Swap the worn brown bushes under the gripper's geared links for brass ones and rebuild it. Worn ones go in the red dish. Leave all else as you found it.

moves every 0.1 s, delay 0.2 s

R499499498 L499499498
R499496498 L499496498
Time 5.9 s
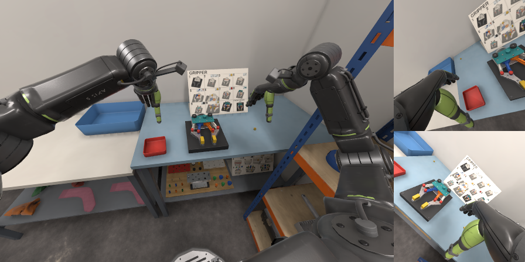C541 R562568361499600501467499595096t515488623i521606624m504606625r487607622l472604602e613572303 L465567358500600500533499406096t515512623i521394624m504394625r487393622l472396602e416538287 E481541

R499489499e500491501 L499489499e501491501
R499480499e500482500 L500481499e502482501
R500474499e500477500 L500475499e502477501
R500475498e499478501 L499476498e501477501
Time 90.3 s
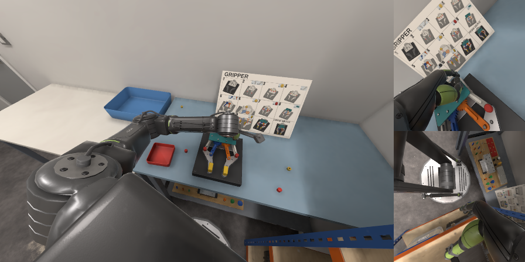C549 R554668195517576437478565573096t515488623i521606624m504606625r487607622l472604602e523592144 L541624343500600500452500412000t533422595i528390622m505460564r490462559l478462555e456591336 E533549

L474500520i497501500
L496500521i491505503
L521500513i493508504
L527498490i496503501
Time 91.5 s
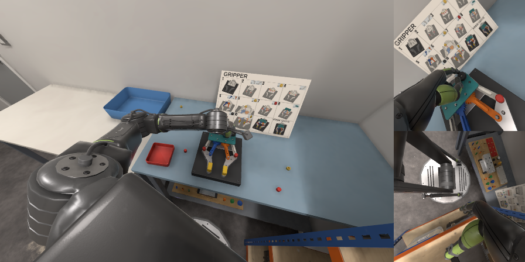C549 R554667195517576437478565573096t515488623i521606624m504606625r487607622l472604602e523592144 L534623348500600500451500413000t533422595i533385619m505460564r490462559l478462555e448589336 E533549

L516499470i498502501
L497499480
L480499502i501500500e478495501
L472500515
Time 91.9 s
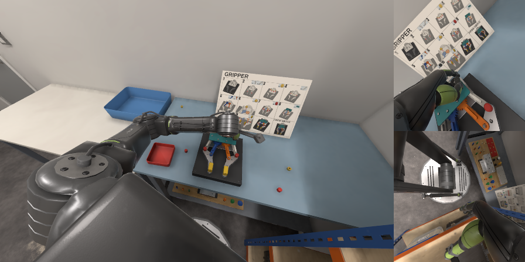C549 R554667195517576437478565573096t515488623i521606624m504606625r487607622l472604602e523592144 L542623342500600500452500412000t533422595i528391621m505460564r490462559l478462555e457591336 E533549

L474500520i497502501
L496499521i491504503
L521499512i493508504
L527499490i496503501
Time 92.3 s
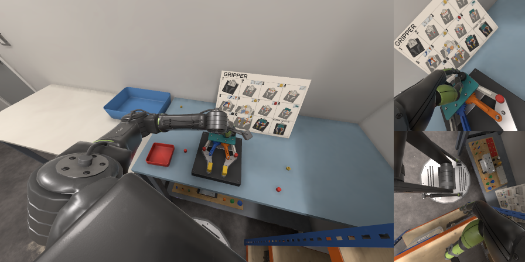C549 R554667195517576437478565573096t515488623i521606624m504606625r487607622l472604602e523592144 L534623348500600500451500413000t533422595i533386619m505460564r490462559l478462555e448589336 E533549

L516499471i498501500
L496499480
L480499501i501500500
L472500515e469491501
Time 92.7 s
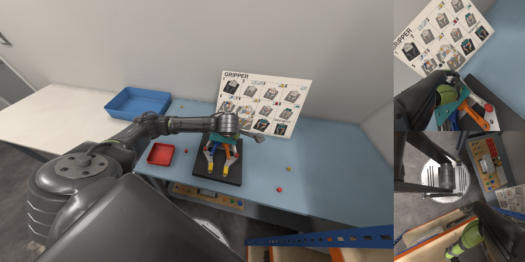C549 R554668195517576437478565573096t515488623i521606624m504606625r487607622l472604602e523592144 L541623343500600500452500412000t533422595i528390621m505460564r490462559l478462555e456591336 E533549

L474500520i497502501e471489502
L495499521i489503503
L521499512
L527499490i497504501
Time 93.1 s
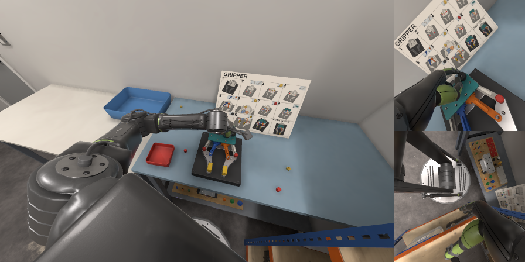C549 R554668195517576437478565573096t515488623i521606624m504606625r487607622l472604602e523592144 L534623348500600500451500413000t533422595i533386619m505460564r490462559l478462555e448589336 E533549

L516499471i500503501
L497499480
L480499502
L472500514
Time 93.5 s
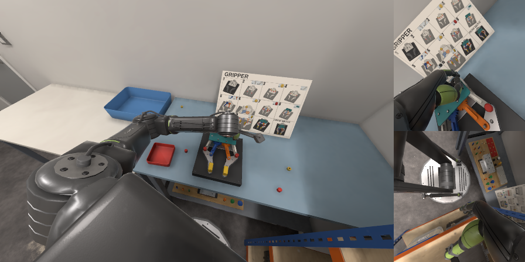C549 R554667195517576437478565573096t515488623i521606624m504606625r487607622l472604602e523592144 L542623343500600500452500412000t533422595i528391622m505460564r490462559l478462555e457591336 E533549

L474500519i497501500
L496499521i491505503
L521499513i493508504
L527498490i496504502e529502502
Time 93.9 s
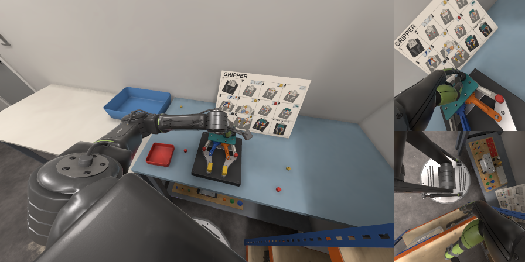C549 R554667195517576437478565573096t515488623i521606624m504606625r487607622l472604602e523592144 L534623348500600500451500413000t533422595i533385619m505460564r490462559l478462555e448589336 E533549

L515499470i498501500
L496499481
L480500501i501499500
L473500514
